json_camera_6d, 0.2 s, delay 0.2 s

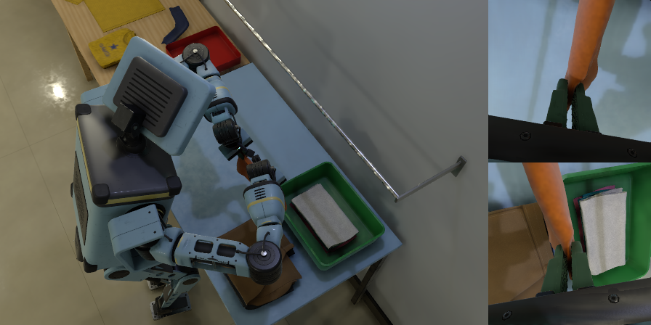R 109 105 1699, 28 35 89, 77 -63 1, 7. L -2 -28 1791, 28 36 89, -78 63 -1, 7. Base. Camera 1730, -1 -55 -84
{"right": {"position": [0.109, 0.105, 1.699], "rotation": [-0.568, -0.687, 0.453, 0.773, -0.634, 0.007], "gripper": 0.007}, "left": {"position": [-0.002, -0.028, 1.791], "rotation": [0.558, 0.693, -0.456, -0.781, 0.625, -0.006], "gripper": 0.007}, "base": [0.000, 0.000, 0.000]}

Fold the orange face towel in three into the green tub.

{"right": {"position": [0.109, 0.104, 1.700], "rotation": [-0.565, -0.688, 0.454, 0.774, -0.633, 0.005], "gripper": 0.005}, "left": {"position": [-0.002, -0.028, 1.791], "rotation": [0.557, 0.694, -0.457, -0.781, 0.624, -0.005], "gripper": 0.005}, "base": [0.019, -0.058, -0.027]}
